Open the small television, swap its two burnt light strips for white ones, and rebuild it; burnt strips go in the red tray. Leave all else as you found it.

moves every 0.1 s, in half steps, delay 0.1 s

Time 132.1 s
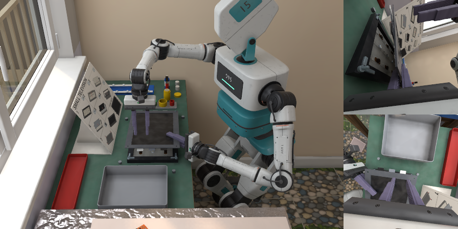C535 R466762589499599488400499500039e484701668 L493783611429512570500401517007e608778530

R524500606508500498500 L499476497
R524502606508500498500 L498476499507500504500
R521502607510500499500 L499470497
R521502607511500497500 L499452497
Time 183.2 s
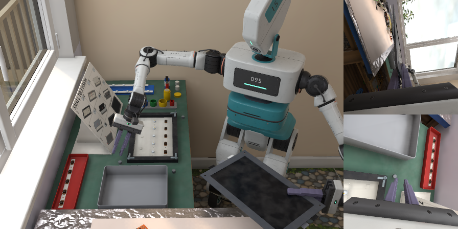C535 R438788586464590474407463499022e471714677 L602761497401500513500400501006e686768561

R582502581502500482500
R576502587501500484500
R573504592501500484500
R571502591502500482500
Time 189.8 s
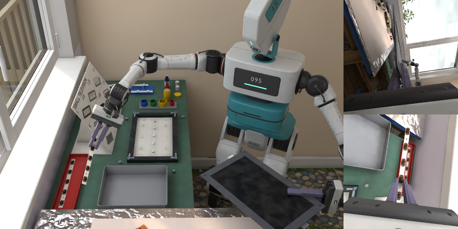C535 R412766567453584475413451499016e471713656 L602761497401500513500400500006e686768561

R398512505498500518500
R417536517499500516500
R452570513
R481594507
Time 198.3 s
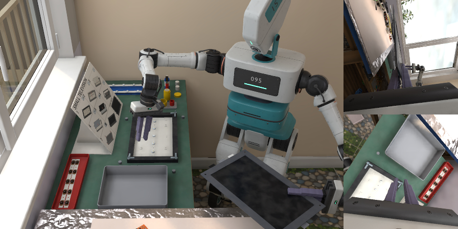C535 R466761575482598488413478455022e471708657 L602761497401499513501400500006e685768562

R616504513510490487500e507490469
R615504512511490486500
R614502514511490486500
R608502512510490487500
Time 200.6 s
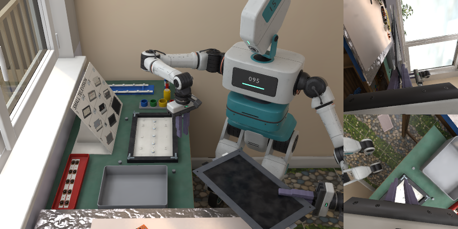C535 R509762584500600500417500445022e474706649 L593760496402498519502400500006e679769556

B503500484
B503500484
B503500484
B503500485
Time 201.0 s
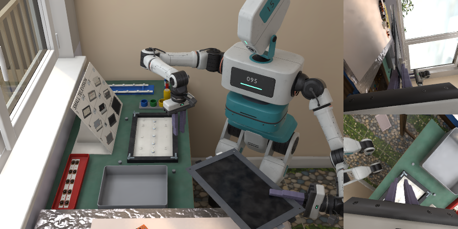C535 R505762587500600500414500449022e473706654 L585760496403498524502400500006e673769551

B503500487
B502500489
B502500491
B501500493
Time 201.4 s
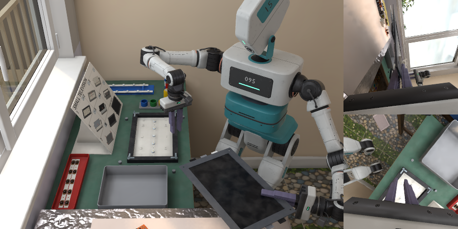C535 R502762591500600500412500453022e473706659 L578760496404498528502400500006e669769547

B501500495
hold
B500500499
B501500498
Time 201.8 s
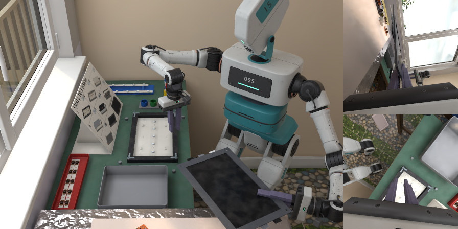C535 R501762592500600500411500454022e473706661 L575760496404498529502400500006e667769546

B501500495
B502500492
B502500490
B502500488
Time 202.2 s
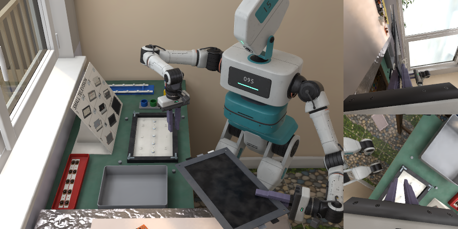C535 R500762593500600500410500455022e473706662 L573760496405498531502400500006e665769545

B502500486
B503500485
B504500485
B504500484
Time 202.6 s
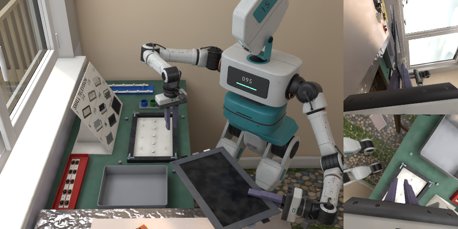C535 R498762596500600500409500459022e473706667 L567760497406498534502400500006e660769542

B503500483
B503500484
B503500485
L500496500 B503500486
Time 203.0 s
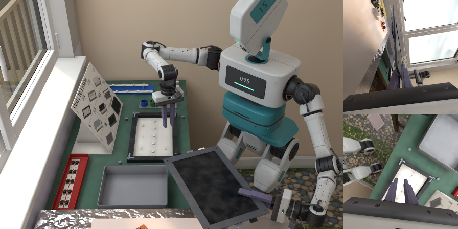C535 R494762601500600500407500464022e473706672 L557760498408498539502400500006e654769538

B502500487
B502500489
B502500490
B502500493
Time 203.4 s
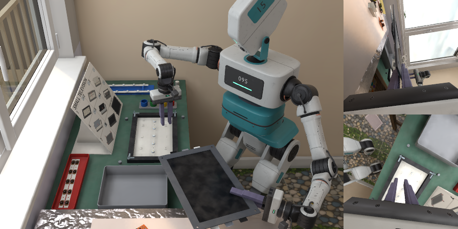C535 R492762605500600500405500468022e474706676 L551760499410498543502400500006e649769535

B501500495
hold
B500500499
B500500498
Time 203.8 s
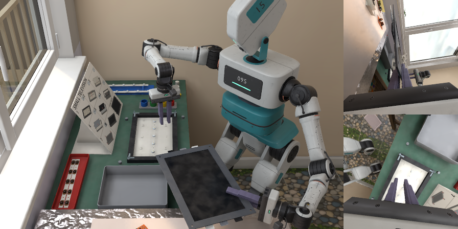C535 R491762606500600500405500469022e474706678 L548760499410498544502400500006e647769534

B501500495
B502500492
B502500489
B502500488
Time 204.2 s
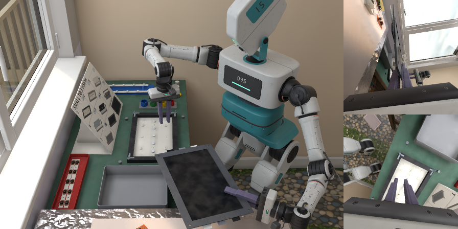C535 R490762607500600500404500471022e474706680 L546760500411498546502400500006e645769533

B503499487
B503499485
L499496502504500505500 B503500484
B503501484
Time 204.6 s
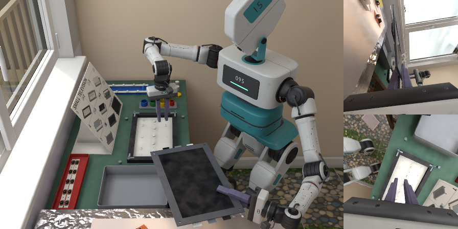C535 R487762611500600500403500475022e475706684 L539761502413498549502400500006e639769531

B503500484
B503500484
B503500485
B503500486
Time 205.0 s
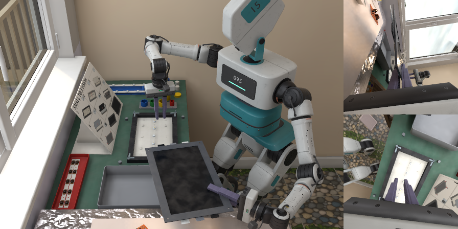C535 R485762616500600500402500479022e476706690 L531761504416498554502400499006e632769528

B503500487
L500494500 B502500489
B502500491
B501500493
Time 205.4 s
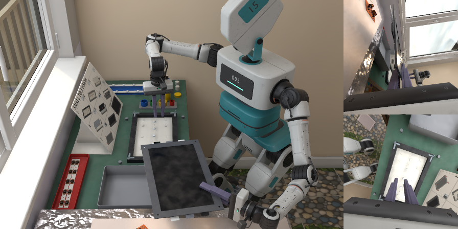C535 R483762620500600500401500483022e477706694 L524761506418498557502400499006e627769526

B501500496
B500500498
B500500498
B501500496
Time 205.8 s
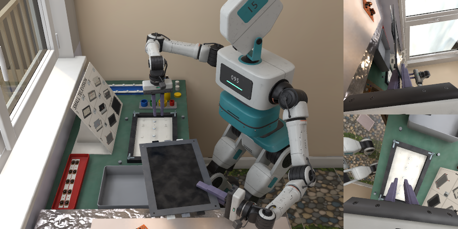C535 R483762621500600500401500485022e478706695 L522760507419498558502400499006e625769525

B502500494
B502500491
B502500489
B502500487
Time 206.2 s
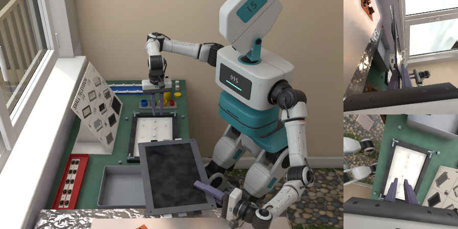C535 R482762623500600500401500487022e478706697 L519761508420498560502400499006e622769524

B503500486
B503500484
B503500484
B503500484
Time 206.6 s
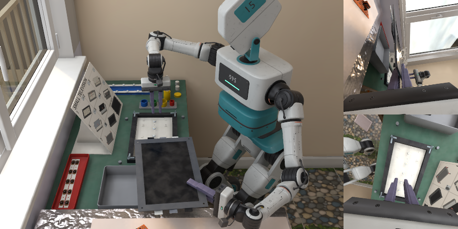C535 R480762628500600500400500491022e480706702 L512761511423498563502400499006e616769523

B503500484
B503500485
B503500487
B503500489
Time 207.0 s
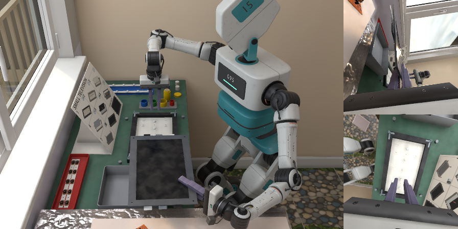C535 R479762633500600500400500496022e482706707 L505760515426498567501400498006e609769521

B502500491
B501500493
B501500495
hold
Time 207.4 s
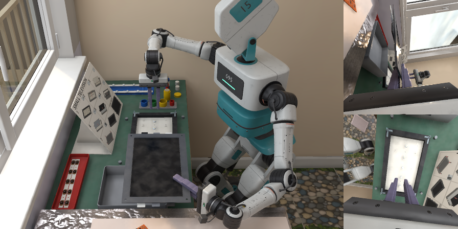C535 R478762636500600500400500499022e483706710 L501761517428498569501400498006e605769520

hold
hold
hold
hold
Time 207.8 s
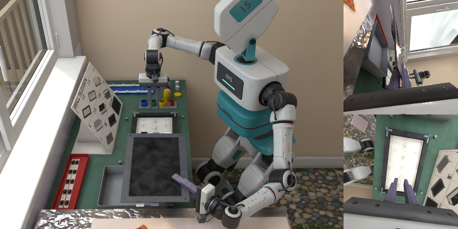C535 R478762636500600500400500499022e484706710 L500760517428498569501400498006e604769520

L500500500500500500500
hold
hold
hold
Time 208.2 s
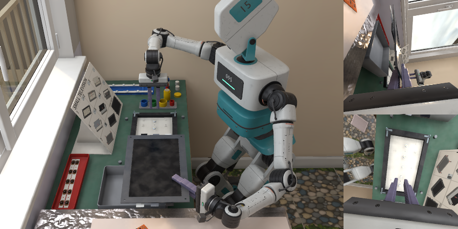C535 R478762636500600500400500499022e484706710 L500761517428500569500400500006e605768520

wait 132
R478520520500514500500
R454542540500528500500
R442554551500534500500
R441556553500536500500
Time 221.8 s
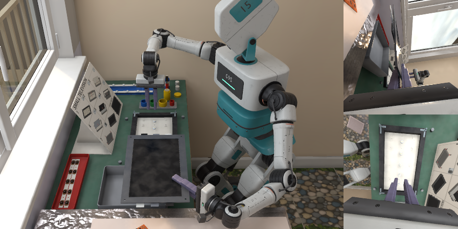C535 R474765639500600501400500507022e485708714 L500761517428500569500400500006e605768520

R443554554499538502500
R444550560499538502500
R448544564499538502500
R452540567502538501500
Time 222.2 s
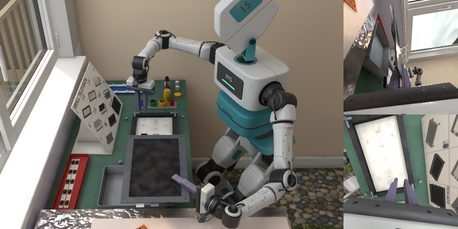C535 R460778653501600500407500538022e488714723 L500761517428500569500400500006e605768520

R455532569502538501500
R458528572499538502500
R462522580499538502500
R466518582500536500500e525500536
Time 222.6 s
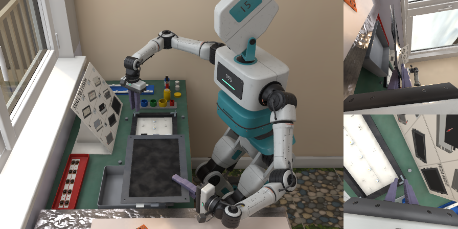C535 R450786669500600500423500563022e493717730 L500761517428500569500400500006e605768520

R468512586502536501500e526496535
R472506591502538501500
R475502593500538500500
R477500594500538500500
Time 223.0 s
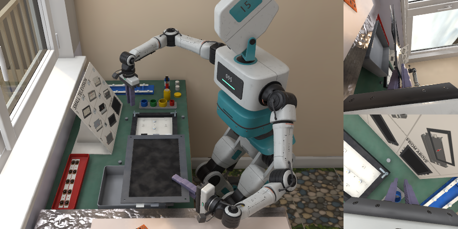C535 R443789688500600500444500583022e499717738 L500761517428500569500400500006e605768520

R478500597501538503500
R478500597502536501500
R478500597500536500500
R478502592500536500500
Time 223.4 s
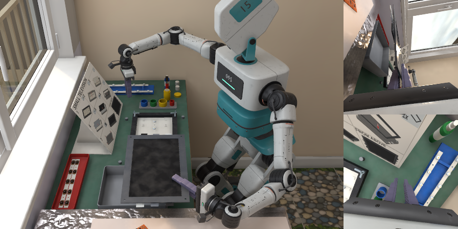C535 R438789710500600500470500596022e505717744 L500761517428500569500400500006e605768520

R481510580502536501500
R485518559502530501500
R492514532502518501500
hold
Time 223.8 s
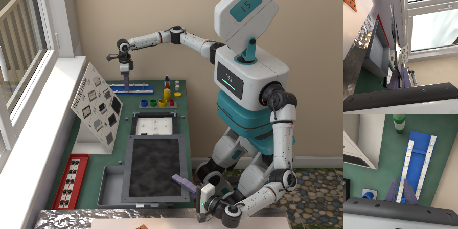C535 R434792727501600499497501600022e507718746 L500761517428500569500400500006e605768520

R500500500
hold
hold
hold
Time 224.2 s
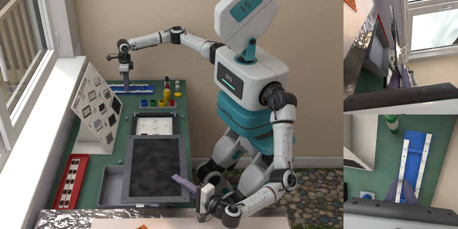C535 R434792728500600500499500600022e507718746 L500761517428500569500400500006e605768520

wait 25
R502518501500500500507
R503534499
R503526499
hold
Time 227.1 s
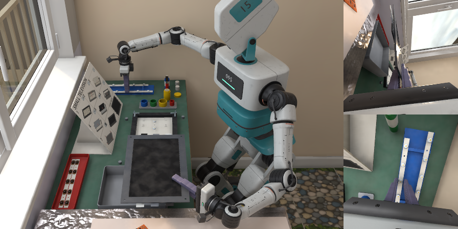C535 R434796728500600500499500600022e507719746 L500761517428500569500400500006e605768520

L502494501
hold
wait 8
R500500500500498500471
hold
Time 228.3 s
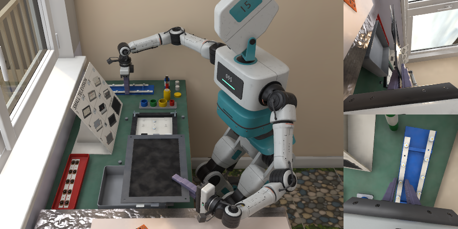C535 R435797728500600500499500600029e507719746 L500761517428500569500400500006e605768520

hold
hold
hold
hold
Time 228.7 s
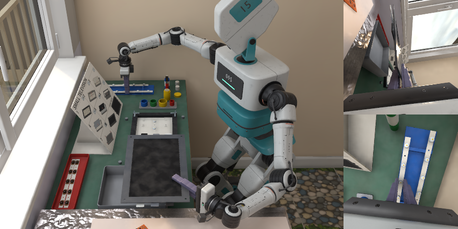C535 R434797728500600500498500600016e507719746 L500761517428500569500400500006e605768520

R500496500
R500484500
R500464500
R502436501
R502412501
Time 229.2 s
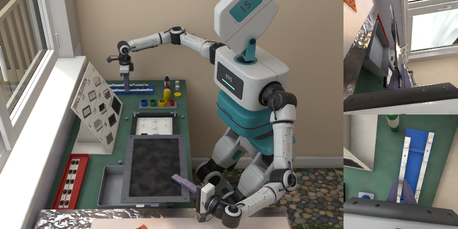C535 R434793728500600500498500600016e507718746 L500761517428500569500400500006e605768520

R502400501
R513406498500496500500
R541430490500484500500
R564456481501474498500
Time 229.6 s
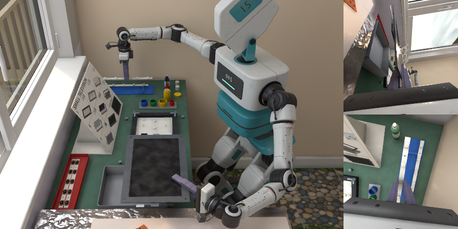C535 R435775728499600500498500600016e508715747 L500761517428500569500400500006e605768520

R567480468499468497500
R560496452499464497500
R546502437499462497500
R531502423499464497500
